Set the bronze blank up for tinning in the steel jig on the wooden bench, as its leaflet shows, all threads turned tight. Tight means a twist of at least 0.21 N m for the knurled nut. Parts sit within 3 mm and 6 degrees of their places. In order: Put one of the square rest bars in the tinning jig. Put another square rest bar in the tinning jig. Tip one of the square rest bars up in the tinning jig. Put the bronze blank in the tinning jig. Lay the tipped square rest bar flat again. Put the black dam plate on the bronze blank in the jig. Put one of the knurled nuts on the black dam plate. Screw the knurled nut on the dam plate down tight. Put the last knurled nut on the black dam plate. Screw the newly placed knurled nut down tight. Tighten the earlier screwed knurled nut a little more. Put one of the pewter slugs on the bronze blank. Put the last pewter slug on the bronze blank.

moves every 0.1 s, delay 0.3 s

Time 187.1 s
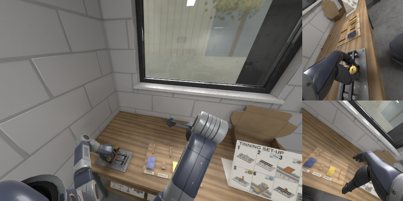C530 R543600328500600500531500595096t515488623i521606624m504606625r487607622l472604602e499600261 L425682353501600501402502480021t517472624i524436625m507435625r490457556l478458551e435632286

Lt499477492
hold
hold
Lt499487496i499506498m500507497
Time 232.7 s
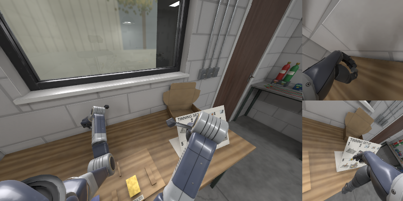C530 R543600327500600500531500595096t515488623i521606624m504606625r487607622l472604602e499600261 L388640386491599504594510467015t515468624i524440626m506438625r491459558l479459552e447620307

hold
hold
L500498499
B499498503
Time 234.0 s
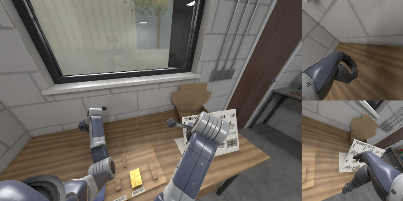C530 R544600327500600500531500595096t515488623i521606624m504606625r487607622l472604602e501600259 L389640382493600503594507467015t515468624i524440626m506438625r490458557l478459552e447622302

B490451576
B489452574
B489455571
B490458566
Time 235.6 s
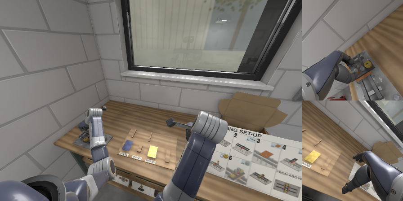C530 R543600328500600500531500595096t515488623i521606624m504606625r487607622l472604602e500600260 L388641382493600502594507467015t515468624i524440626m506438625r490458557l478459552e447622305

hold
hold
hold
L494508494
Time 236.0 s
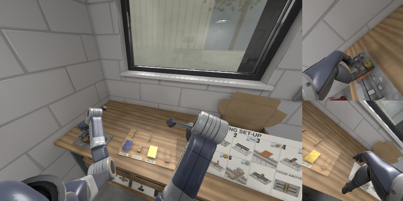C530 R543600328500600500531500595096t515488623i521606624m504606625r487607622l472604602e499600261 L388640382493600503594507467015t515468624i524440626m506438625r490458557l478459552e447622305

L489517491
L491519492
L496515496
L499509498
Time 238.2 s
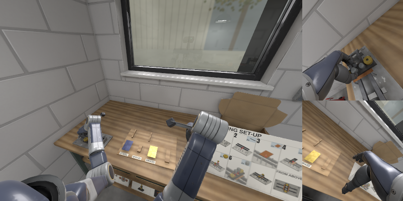C530 R543600328500600500531500595096t515488623i521606624m504606625r487607622l472604602e499600261 L384652380493600503594507467017t515470625i524439626m506436626r490458557l478459552e446625301

Li500497500l500500503
L500490498r500501503l500501504
L500474498r500500502
L501459499r500500502l501502504
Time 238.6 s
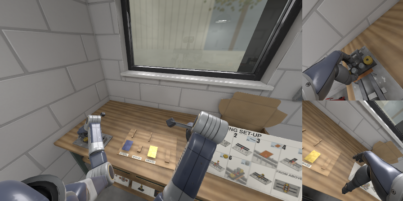C530 R543600328500600500531500595096t515488623i521606624m504606625r487607622l472604602e499600261 L384652380493600503594507467025t515473625i524435626m506433625r490458558l478459552e446625301

L501449500
L501453499499500500500r500500502l501501503
L500467498r500500502
L500482498r500500502
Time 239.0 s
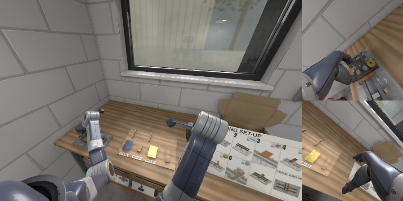C530 R543600328500600500531500595096t515488623i521606624m504606625r487607622l472604602e499600261 L384639380493600503594507467026t515473624i524433626m506433625r490459562l478460557e446621306

L500492499
Lr500501501
hold
Lr500501501
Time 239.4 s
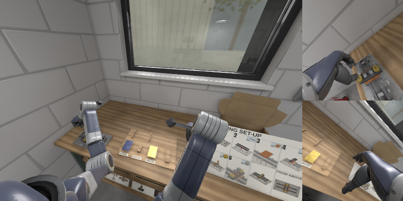C530 R543600328500600500531500595096t515488623i521606624m504606625r487607622l472604602e499600261 L384627380493600502594507467026t515473624i524433626m506433625r490459565l479461559e444617310

hold
hold
hold
hold
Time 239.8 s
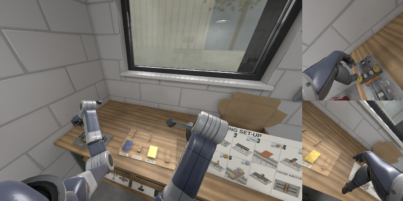C530 R543600328500600500531500595096t515488623i521606624m504606625r487607622l472604602e499600261 L384627380493600502594507467026t515473624i524433626m506433625r490460566l479461559e444617310

hold
hold
hold
hold
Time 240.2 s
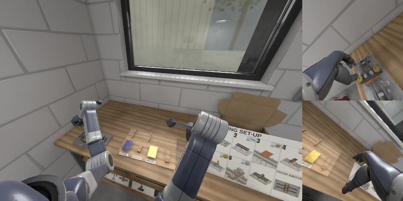C530 R543600328500600500531500595096t515488623i521606624m504606625r487607622l472604602e499600261 L384627380493600502594507467026t515473624i524433626m506433625r490460566l479461559e444617310

done
